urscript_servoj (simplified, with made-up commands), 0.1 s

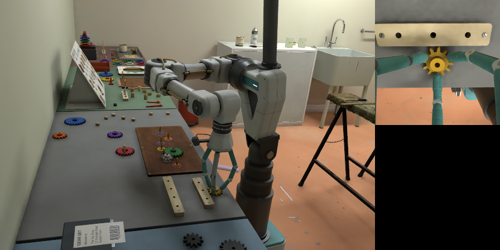R joints 100 -10 -91 92 -88 89 49, 332 238 21, 1 -1 -100, -60 -80 0, 33, tips 0 -23 199, 20 12 200, -20 12 200. Torso joints 242. Base. Camera 795 1099 625, -35 -86 -37, -93 35 6
servoj([1.7540, -0.1831, -1.5929, 1.6005, -1.5379, 1.5484, 0.8610])
rq_move(206)
set_thumb([0.000, -0.023, 0.199])
set_index([0.020, 0.012, 0.200])
set_middle([-0.020, 0.012, 0.200])
set_torso([0.242])
set_base([0.000, 0.000, 0.0000])

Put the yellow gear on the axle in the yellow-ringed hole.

rq_move(213)
set_thumb([0.000, -0.020, 0.199])
set_index([0.017, 0.010, 0.200])
set_middle([-0.017, 0.010, 0.200])
set_base([0.000, 0.000, 0.0001])
